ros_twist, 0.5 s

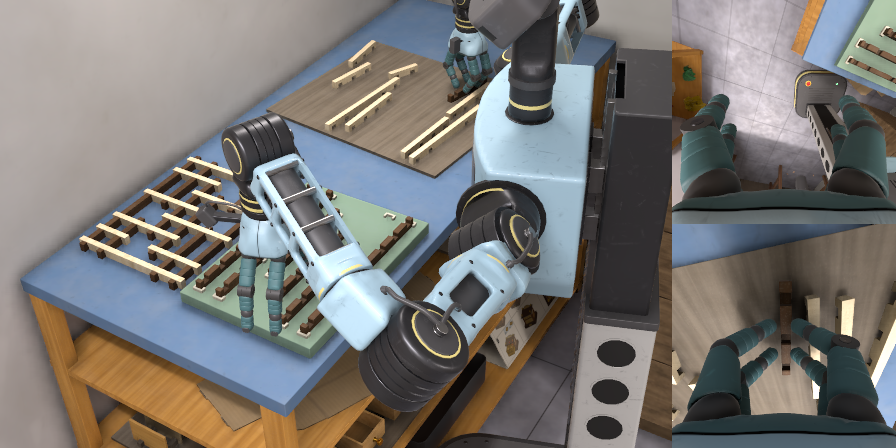R 231 -713 835, 1 0 -100, -82 58 -1, 14, tips 18 -15 131, 19 15 131, -19 15 131, -19 -15 131. L 342 328 1086, 0 0 -100, 0 -100 0, 112, tips 19 65 131, 19 -65 131, -19 -65 131, -19 65 131. Base. Camera -12 1232 1911, 23 -77 -60, -97 -24 -6

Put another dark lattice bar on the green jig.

right_twist: {linear: {x: 0.007, y: -0.004, z: -0.003}, angular: {x: 0.00, y: 0.00, z: 0.00}}
right_gripper: {position: 0.015}
right_thumb: {thumb_x: 0.000, thumb_y: 0.000, thumb_z: 0.000}
right_index: {index_x: 0.000, index_y: 0.000, index_z: 0.000}
right_middle: {middle_x: 0.000, middle_y: 0.000, middle_z: 0.000}
right_ring: {ring_x: 0.000, ring_y: 0.000, ring_z: 0.000}
left_twist: {linear: {x: 0.000, y: 0.000, z: 0.000}, angular: {x: 0.00, y: 0.00, z: 0.00}}
left_gripper: {position: 0.112}
left_thumb: {thumb_x: 0.000, thumb_y: 0.000, thumb_z: 0.000}
left_index: {index_x: 0.000, index_y: 0.000, index_z: 0.000}
left_middle: {middle_x: 0.000, middle_y: 0.000, middle_z: 0.000}
left_ring: {ring_x: 0.000, ring_y: 0.000, ring_z: 0.000}
cmd_vel: {linear: {x: 0.000, y: 0.000}, angular: {z: 0.000}}
